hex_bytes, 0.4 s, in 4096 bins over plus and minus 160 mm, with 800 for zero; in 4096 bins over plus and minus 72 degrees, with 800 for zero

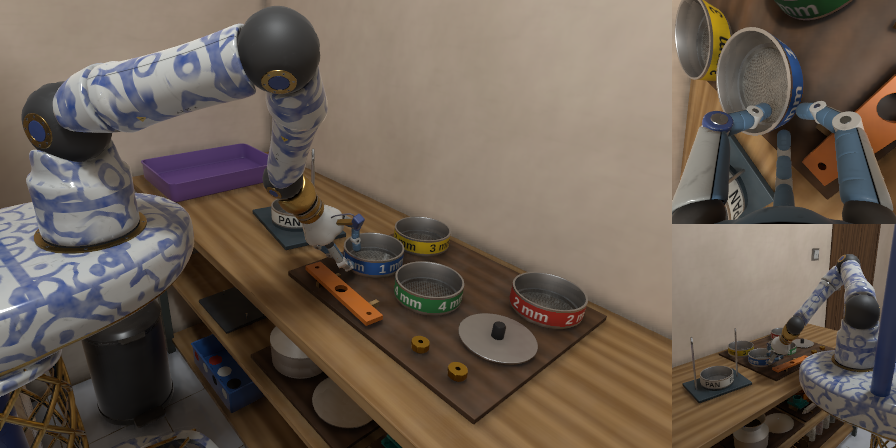R 40 497 877, 51 80 32, -67 60 -45, 33, tips 0 -25 147, 21 12 146, -21 12 146. Base. Camera 553, 1 43 90, 100 -3 0

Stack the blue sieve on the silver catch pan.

7FA84384D800800800C5180080F7FE80080080080E7FA800800800800
